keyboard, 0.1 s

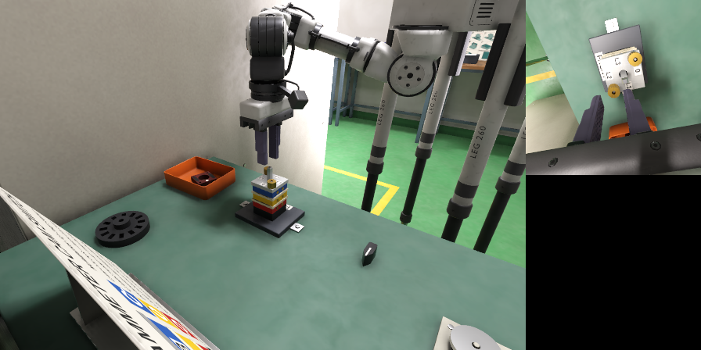R 8 254 562, 0 100 0, -64 0 -77, 27. Base. Camera 390, -1 47 88, 100 1 0

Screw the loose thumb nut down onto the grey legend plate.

> q13
